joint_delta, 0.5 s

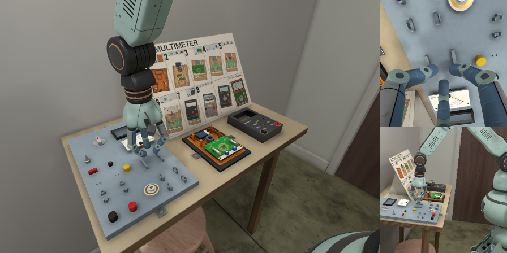R joints -17 37 103 -4 34 -33, 462 149 47, 0 -1 -100, 59 81 -1, 20, tips 0 -18 146, 16 9 147, -16 9 147. Torso joints 290. Camera 33 255 399, 73 -40 -55, -49 -87 -1

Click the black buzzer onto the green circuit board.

R426581345502571625499t500500500i500500500m500500500
